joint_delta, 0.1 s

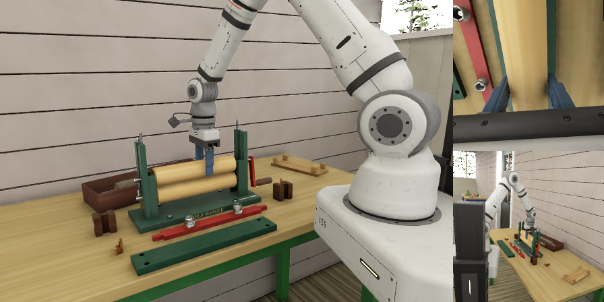R joints 50 32 112 0 36 -71, 376 -381 121, 1 -1 -100, 35 -94 1, 50. Torso joints 511. Base. Camera 449 494 390, -15 -96 -24, -99 16 -2

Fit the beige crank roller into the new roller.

R500503500500498500516 B500500500
